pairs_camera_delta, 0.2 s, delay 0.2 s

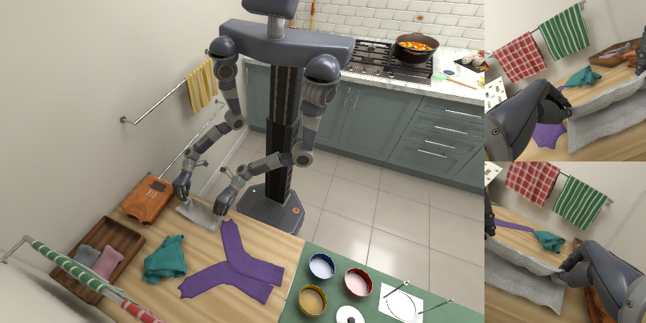R -296 191 1265, 3 97 22, -40 22 -89, 0, tips 15 38 125, 20 51 126, 4 53 126, -13 47 122, -28 48 109. L -128 245 1203, -40 83 39, 40 -22 89, 0, tips 14 -40 125, 20 -53 126, 3 -49 126, -13 -47 122, -27 -49 109. Base. Camera 1899, -6 -66 -75

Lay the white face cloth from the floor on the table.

R: position x=+9 y=-4 z=+22 rotation rx=-1.0 ry=-0.6 rz=+0.7 thumb thumb_x=+2 thumb_y=+24 thumb_z=-10 index index_x=+0 index_y=-14 index_z=-5 middle middle_x=+1 middle_y=-8 middle_z=-4 ring ring_x=+0 ring_y=+0 ring_z=+0 little little_x=+0 little_y=+0 little_z=+0 | L: position x=+9 y=-4 z=+21 rotation rx=-1.5 ry=-0.3 rz=+0.4 thumb thumb_x=+3 thumb_y=-26 thumb_z=-11 index index_x=+0 index_y=+14 index_z=-6 middle middle_x=+2 middle_y=+8 middle_z=-5 ring ring_x=+0 ring_y=+0 ring_z=+0 little little_x=+0 little_y=+0 little_z=+0
